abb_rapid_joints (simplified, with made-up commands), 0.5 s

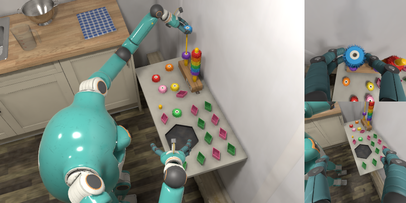R joints 62 66 -14 125 115 -71 74, 367 -80 360, 3 81 -58, 100 -5 -2, 126, tips 0 -75 146, 12 74 147, -12 74 147. L joints 42 70 28 74 -126 86 -96, 541 674 341, 72 16 -68, 22 -98 0, 46, tips 0 31 145, 12 -32 147, -12 -32 146. Torso joints 462. Base. Camera 319 -630 1349, -1 62 -78, 100 -7 -7
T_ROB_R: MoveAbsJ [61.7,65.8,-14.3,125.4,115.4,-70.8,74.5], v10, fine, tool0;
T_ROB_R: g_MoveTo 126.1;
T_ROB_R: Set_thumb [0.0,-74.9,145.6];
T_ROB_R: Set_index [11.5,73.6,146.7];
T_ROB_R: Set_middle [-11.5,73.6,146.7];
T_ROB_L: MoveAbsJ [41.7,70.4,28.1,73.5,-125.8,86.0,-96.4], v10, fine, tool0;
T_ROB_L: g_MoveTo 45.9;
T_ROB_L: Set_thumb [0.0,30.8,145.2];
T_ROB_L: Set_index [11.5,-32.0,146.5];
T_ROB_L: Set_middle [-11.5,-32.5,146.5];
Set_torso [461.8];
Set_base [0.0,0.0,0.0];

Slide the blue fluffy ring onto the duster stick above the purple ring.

T_ROB_L: MoveAbsJ [41.0,70.0,27.9,73.4,-125.9,85.4,-96.7], v20, fine, tool0;
T_ROB_L: g_MoveTo 31.1;
T_ROB_L: Set_thumb [0.0,8.3,138.4];
T_ROB_L: Set_index [11.5,-13.4,141.7];
T_ROB_L: Set_middle [-11.5,-14.9,142.6];
Set_base [0.1,-0.1,0.0];
